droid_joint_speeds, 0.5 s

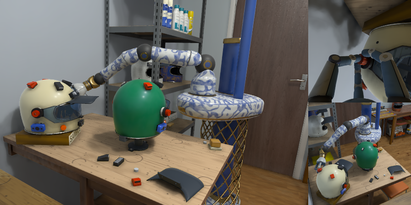R joints 27 77 -24 55 -64 -44 -13, 766 -368 164, 89 0 -46, 10 98 19, 12, tips 0 -5 138, 18 4 144, -18 4 144. Torso joints 588. Base. Camera 908 915 429, -49 -84 -21, -87 49 5

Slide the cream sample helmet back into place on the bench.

[0.04, -0.06, 0.00, 0.15, 0.03, -0.08, -0.10, 1.00, 0.000, 0.000, 0.000, -0.001, 0.002, 0.001, 0.001, 0.002, 0.001, 0.000, 0.000, 0.000, 0.000]
